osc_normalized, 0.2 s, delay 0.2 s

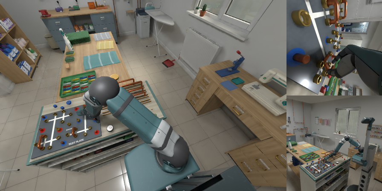R 576 406 68, 71 -8 -70, 12 99 1, 12, tips 15 27 124, 15 65 125, 6 44 75. Base. Head -21 51. Camera 11 147 792, 58 -22 -78, -35 -94 0

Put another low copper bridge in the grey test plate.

[0.003, -0.006, -0.001, 0.000, 0.000, 0.000, 0.74, 0.000, 0.000, 0.000, 0.000, 0.000, 0.000, 0.000, 0.000, 0.000, 0.000, 0.000, 0.000, 0.000, 0.000]
